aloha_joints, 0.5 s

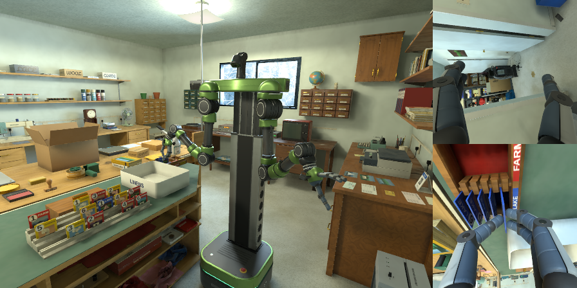R joints 86 -3 133 12 -91 -168, 168 -581 99, 29 6 -96, -4 100 5, 3, tips 0 -11 145, 12 9 146, -12 9 146. L joints 56 0 133 0 -101 0, 369 637 196, 55 78 -31, -18 -25 -95, 126, tips 0 75 145, 12 -74 147, -12 -74 147. Torso joints 612. Base. Camera 1345 730 587, -80 -56 -22, -57 82 1
[0.969, 0.000, 2.315, 0.005, -1.756, -0.007, 1.00, 0.000, 0.075, 0.145, 0.012, -0.074, 0.147, -0.012, -0.074, 0.147, 1.505, -0.055, 2.319, 0.210, -1.594, -2.928, 0.02, 0.000, -0.011, 0.145, 0.012, 0.009, 0.146, -0.012, 0.009, 0.146, 0.612, 0.000, 0.000, 0.000]

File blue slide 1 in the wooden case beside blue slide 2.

[0.969, 0.000, 2.315, 0.006, -1.757, -0.006, 1.00, 0.000, 0.075, 0.145, 0.012, -0.074, 0.147, -0.012, -0.074, 0.147, 1.220, 0.024, 2.405, 0.032, -1.736, -2.701, 0.11, 0.000, -0.016, 0.145, 0.012, 0.015, 0.147, -0.012, 0.015, 0.146, 0.612, 0.000, 0.000, 0.000]
